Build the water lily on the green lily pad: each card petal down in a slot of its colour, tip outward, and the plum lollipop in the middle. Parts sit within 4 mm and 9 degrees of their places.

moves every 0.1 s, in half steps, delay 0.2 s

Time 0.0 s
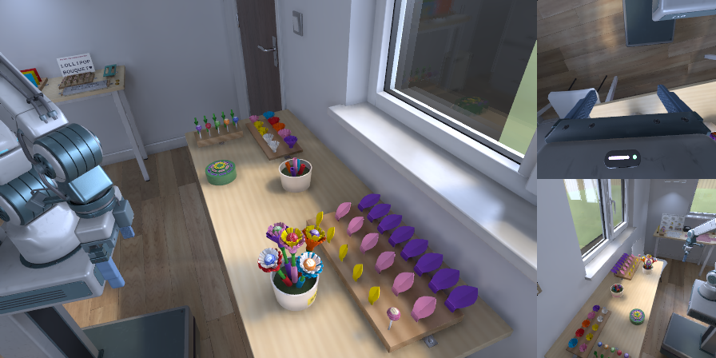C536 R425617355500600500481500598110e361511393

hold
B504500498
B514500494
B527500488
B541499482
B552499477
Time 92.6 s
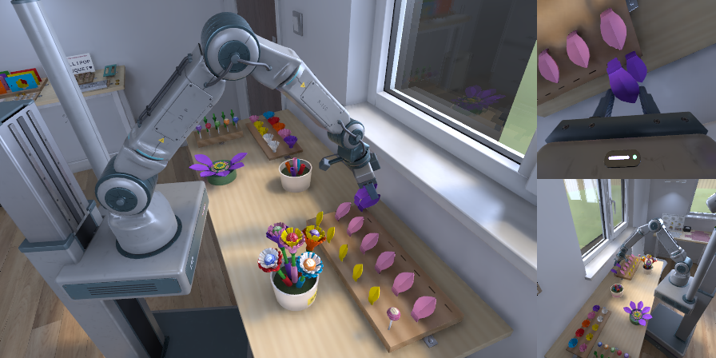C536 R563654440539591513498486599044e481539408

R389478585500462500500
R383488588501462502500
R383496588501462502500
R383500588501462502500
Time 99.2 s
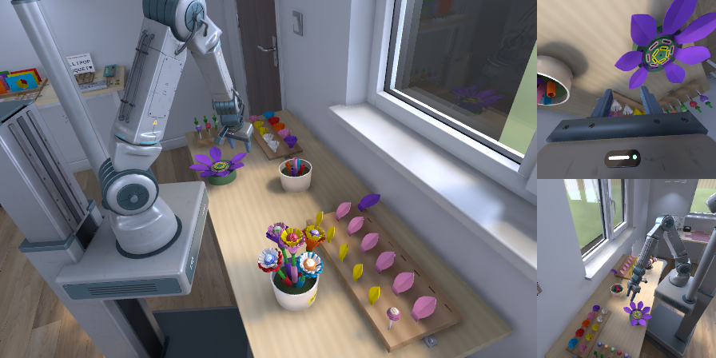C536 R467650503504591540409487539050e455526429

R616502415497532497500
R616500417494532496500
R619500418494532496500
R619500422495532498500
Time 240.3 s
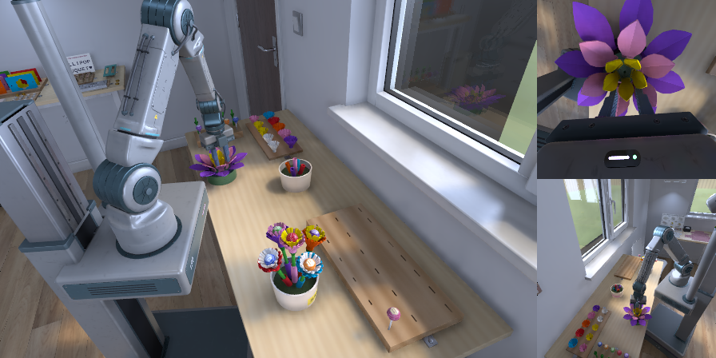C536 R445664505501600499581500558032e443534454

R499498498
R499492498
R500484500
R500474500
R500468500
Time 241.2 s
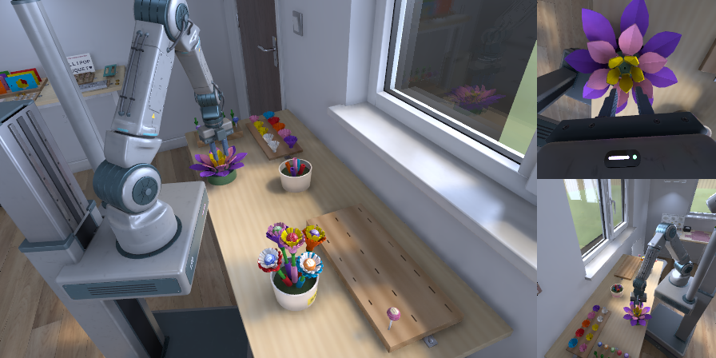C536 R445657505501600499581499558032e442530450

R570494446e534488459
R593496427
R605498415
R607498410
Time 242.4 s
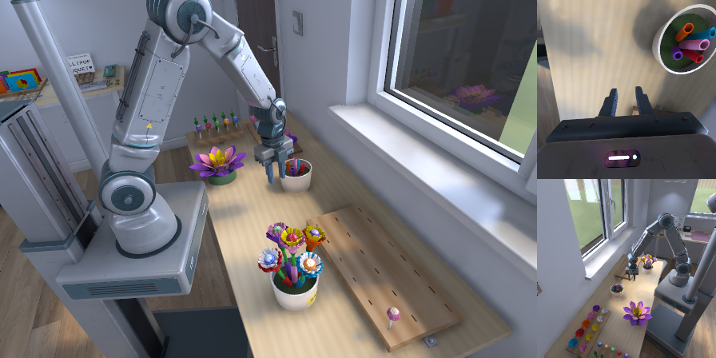C536 R498654457501600500581499558032e460525419

R580496389
R578498388
R574498385
R571498382
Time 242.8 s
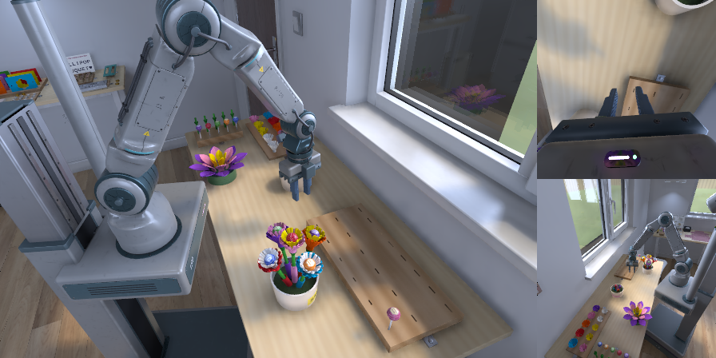C536 R513654437501600500581499559032e466527406

R568496381500500500500
R565496378
R561498375e519524433
R559498374e518528431
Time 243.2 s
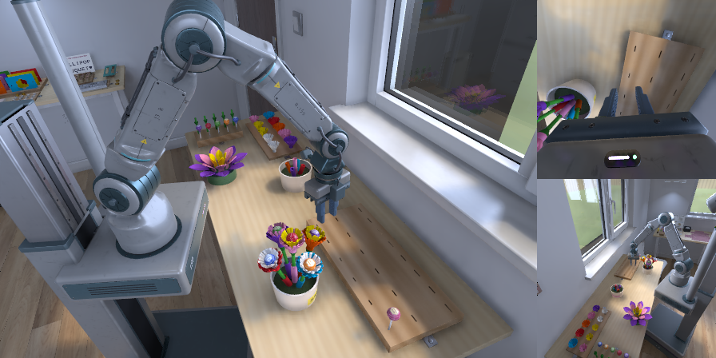C536 R530653410501600500581499559032e470530393

R555498371
R553498372
R548498370
R546498369
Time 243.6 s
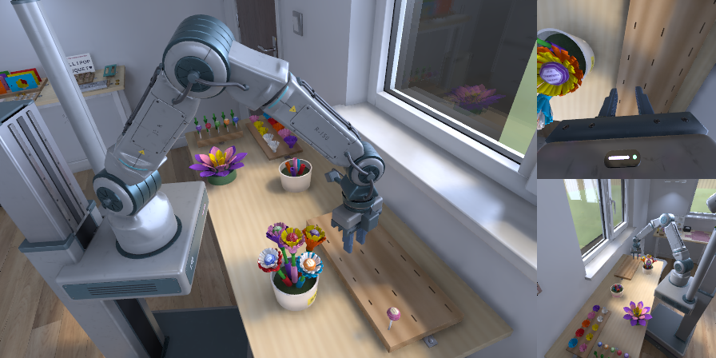C536 R542652383501600500581499559032e474536379

R539500378
R532504397500498500500
R522508425e510534458
R511512456
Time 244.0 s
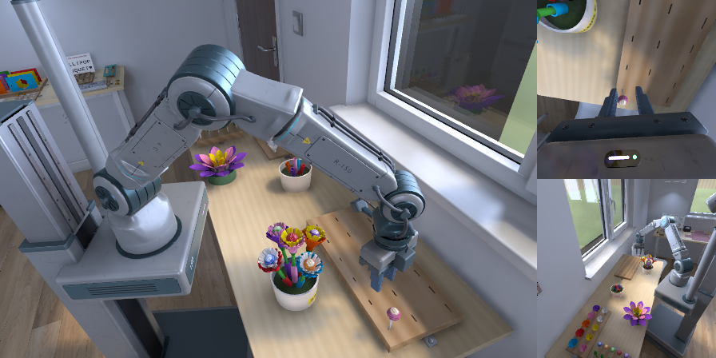C536 R551652357500600500581499559032e477544367

R504514479
R501514493
R502514499
R501510502
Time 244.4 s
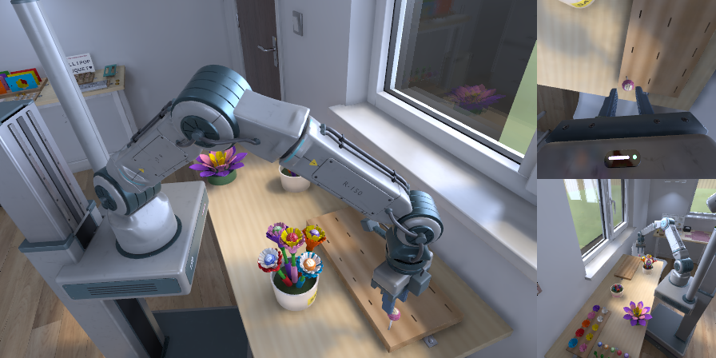C536 R553655349500600501580499560032e479549361

R501506502
hold
hold
hold
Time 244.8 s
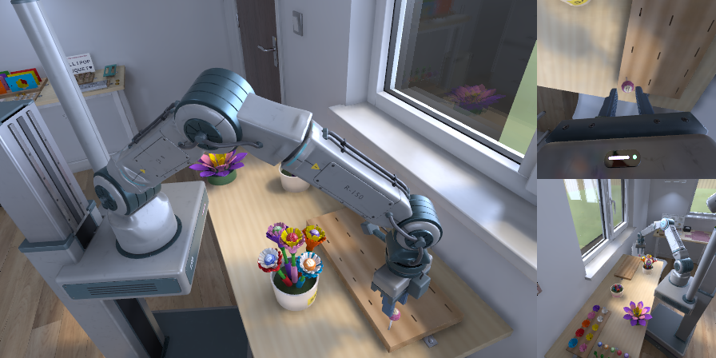C536 R553657349500600500580499559032e480550361

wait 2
R500504500
R502508499498502501500
R504520500
R504528500
R500532500
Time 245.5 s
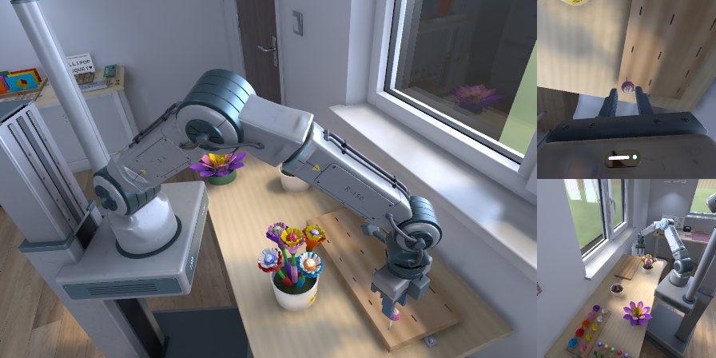C536 R553657349500600500581500559032e480551361

R500528500
R500520500
R500510500
hold
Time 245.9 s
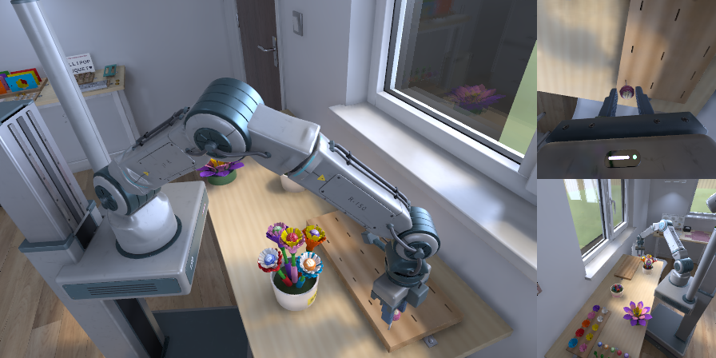C536 R554664349500600500581500559032e483554361

R500500500
hold
hold
R498500501500500500489
hold
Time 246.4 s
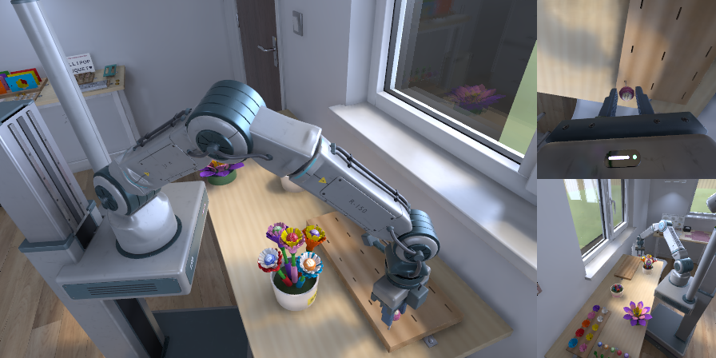C536 R554665349500600500581500559032e483555361

R500500500
hold
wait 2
R500494500
R500486500
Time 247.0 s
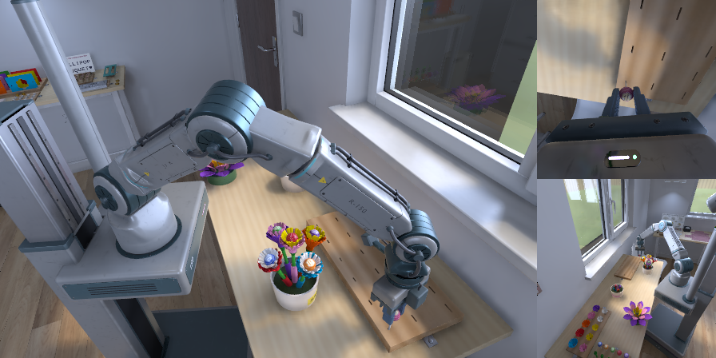C536 R554665349500600500581500559024e483555361

R500464500
R499442503
R499416507
R492404517e464452513
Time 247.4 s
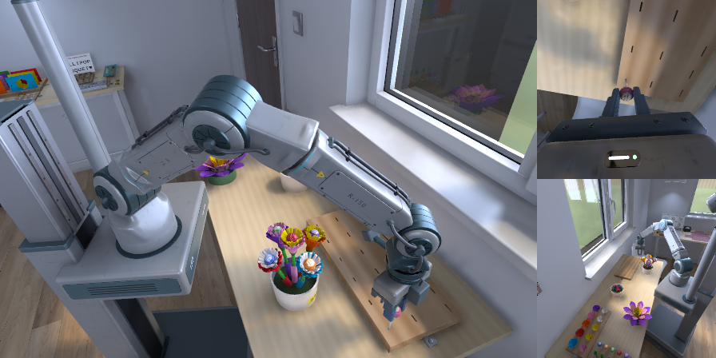C536 R554662349500600500581500559024e482553361

R480402544
R466414572
R452438601
R441466620502500499500
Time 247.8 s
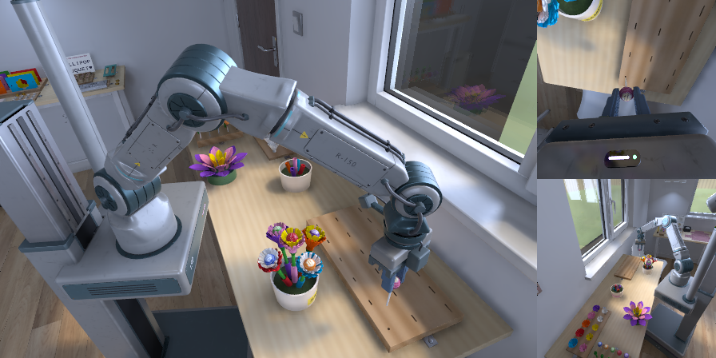C536 R551641355501600500581500559024e475543365

R432488625
R431496628
R431500628
R431500626500500500500e459466551
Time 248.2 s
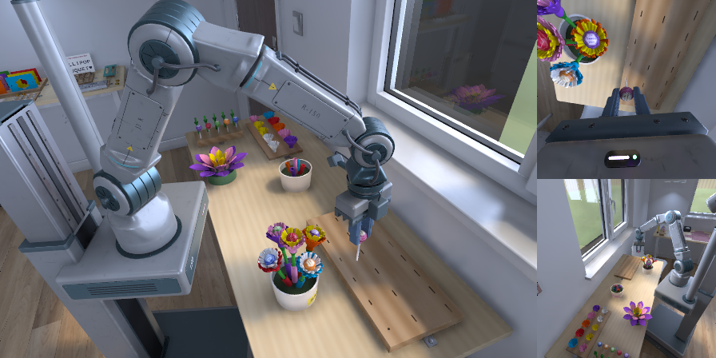C536 R538634379501600500581499559024e465530377

R427500623
R426498621
R424498622
R424500620502500499500
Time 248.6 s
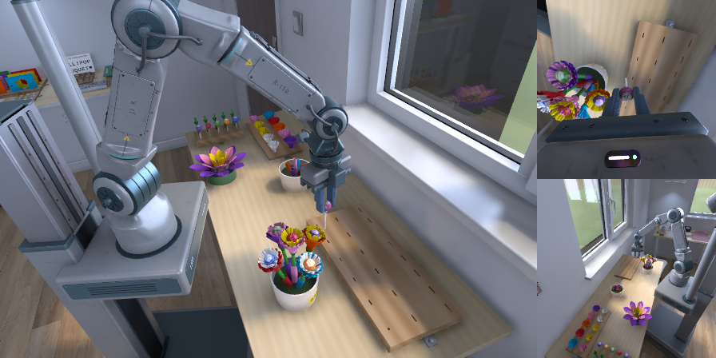C536 R524634405502600500581499559024e456522389

R421500619
R420500618
R418500618500498500500
R418500616
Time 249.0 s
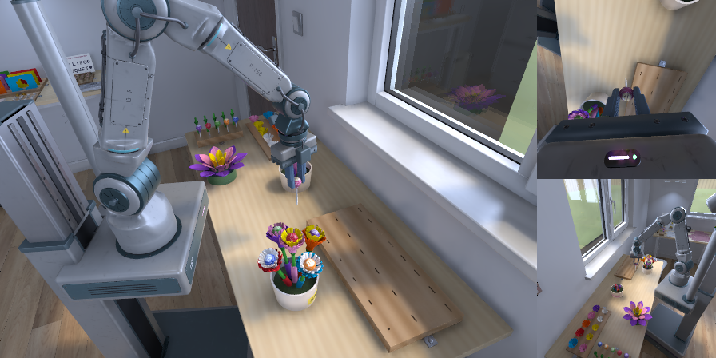C536 R507634430502600500581498559024e448518399

R415498615
R414500614502500499500
R412500613e495502535
R412500613e501506537
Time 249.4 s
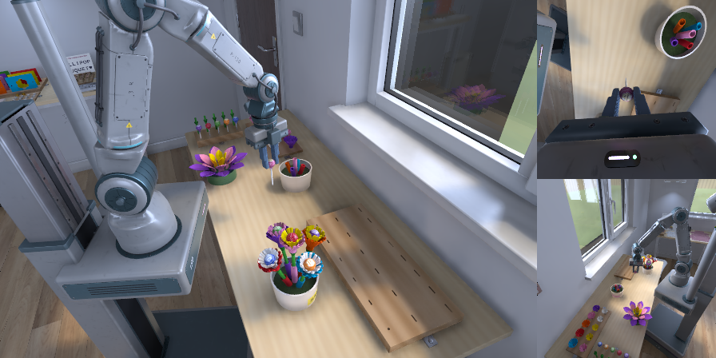C536 R490634454503600500580498559024e443516408

R411500611500500500500e504508544
R406500611e503512551
R404500611501500497500e505514557
R405502609
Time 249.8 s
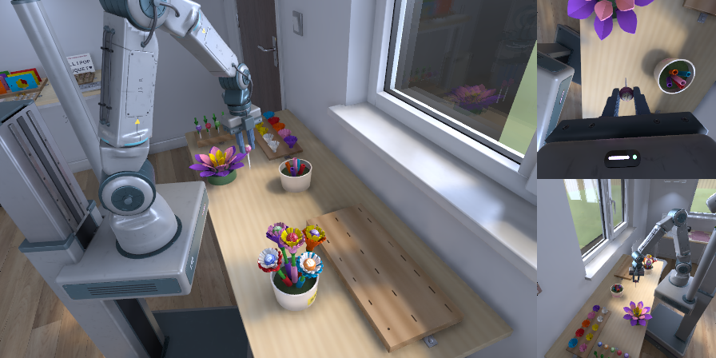C536 R471634477503600500580498559024e442517416

R407510602
R411520596
R427536578
R446548556
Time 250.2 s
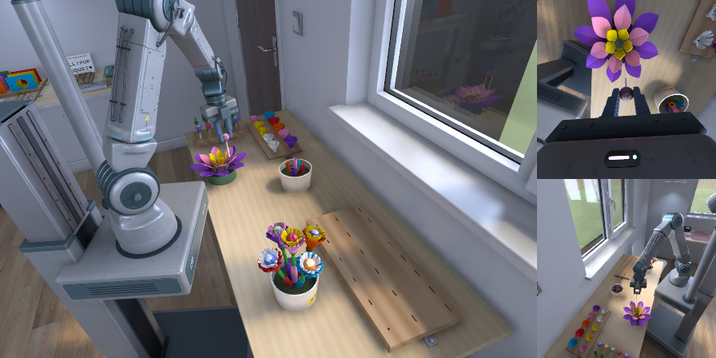C536 R451636499504600500580497559024e443521429

R468552531
R484548513
R495536504
R500526500
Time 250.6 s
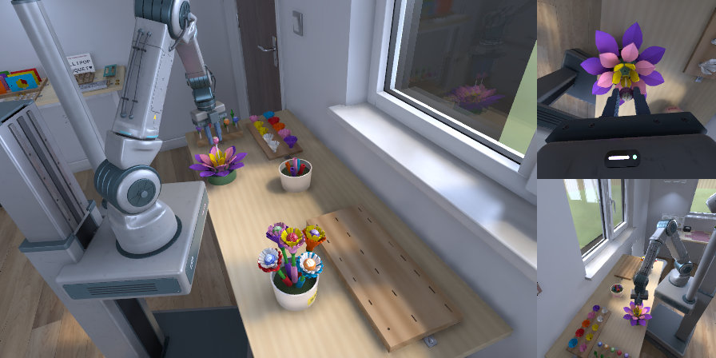C536 R441645510504600500580497559024e444527443

R502514499
R501508497
hold
hold
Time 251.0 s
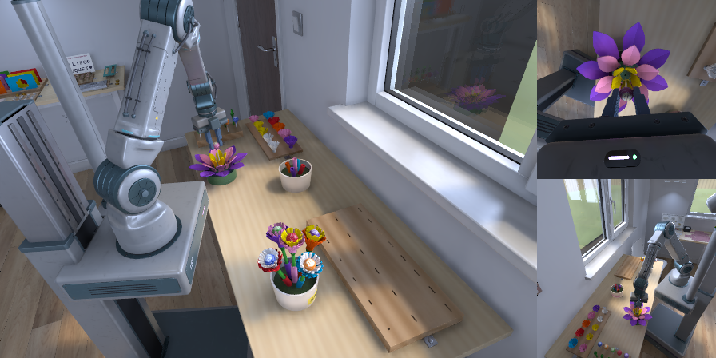C536 R441650510504600500580497559024e445530447

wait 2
R498500501
R499502503
R497504503
R497504503
R497504503
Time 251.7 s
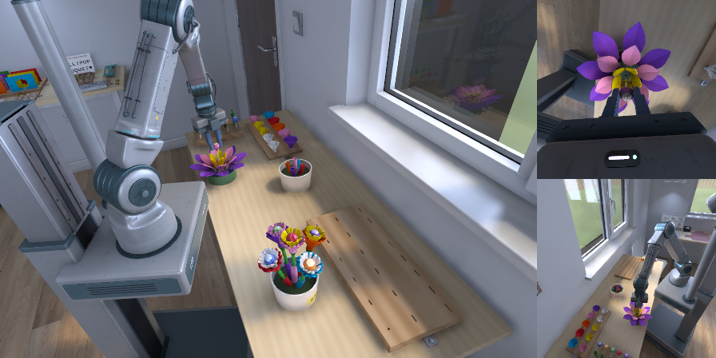C536 R441651510504600500580497559024e445530447

R499506503
R501506502
R500506500
R500508500
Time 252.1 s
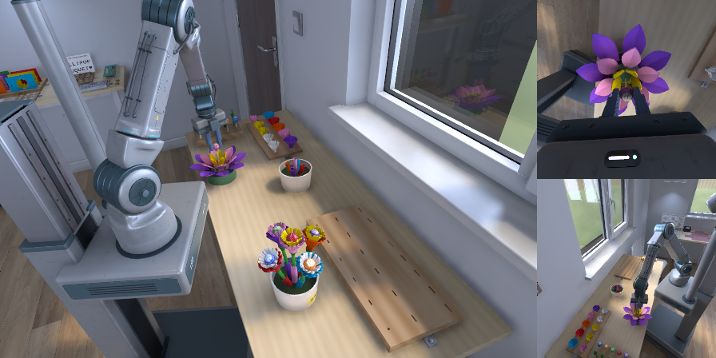C536 R440652511504600500580497559024e445531449

R499512498
R499512498
R499512498
R500512500
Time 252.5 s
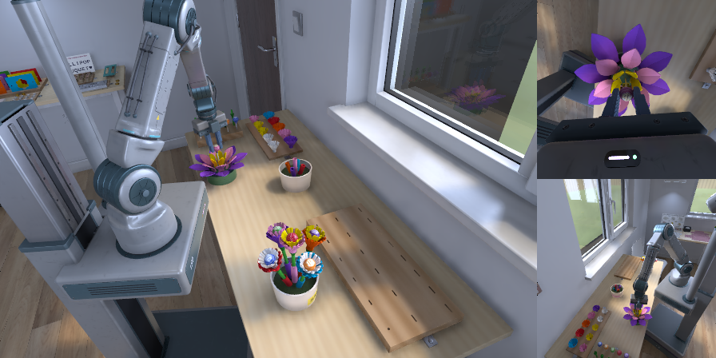C536 R440653511504600500580497559024e446532450

R500512500
R500510500
R500510500
R500512500
